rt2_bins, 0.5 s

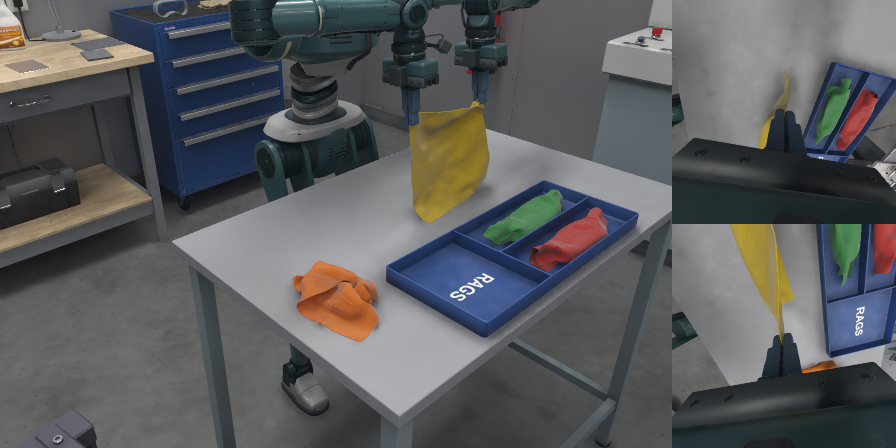R 414 -128 231, 10 1 -100, 100 -1 10, 2. L 413 108 221, 11 -1 -99, 99 -1 11, 3. Base. Camera 1201 -1049 665, -65 58 -49, 67 74 -2

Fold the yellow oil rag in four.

0 110 128 116 128 125 128 255 110 128 115 128 125 128 254 128 128 128
